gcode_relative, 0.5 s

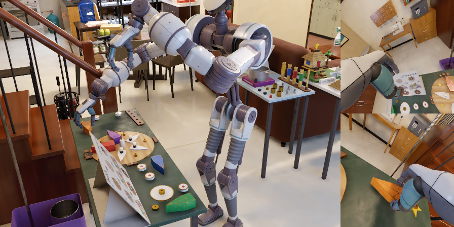R 664 -556 851, 1 1 -100, 95 -31 0, 48, tips 21 23 153, 30 91 154, 6 91 155. L 694 6 1371, -1 0 -100, -100 0 1, 50, tips 22 -23 153, 30 -93 155, 6 -93 154. Camera 1435 1262 1819, -56 -70 -43, -77 64 -3

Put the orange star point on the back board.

T1 G91 G1 X-25.9 Y100.9 Z47.5 A-0.5 B-0.3 C13.2 S32.8
T2 G91 G1 X0.0 Y0.1 Z0.0 A0.0 B0.0 C0.0 S50.7
